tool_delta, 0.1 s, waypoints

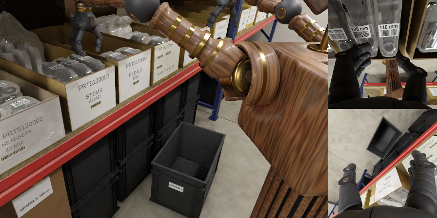R 328 250 1314, 0 100 0, -98 0 -22, 126, tips 0 -75 145, 23 74 147, 0 74 147, -23 74 147. L -283 318 956, 4 100 -7, 67 3 74, 59, tips 0 41 145, 23 -36 147, 0 -36 147, -23 -36 147. Camera 1598, 4 52 86, 100 -7 0

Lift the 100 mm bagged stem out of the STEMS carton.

R500500500500500500500 L528466503498504488494t500497500i500501500m500501500r500501500
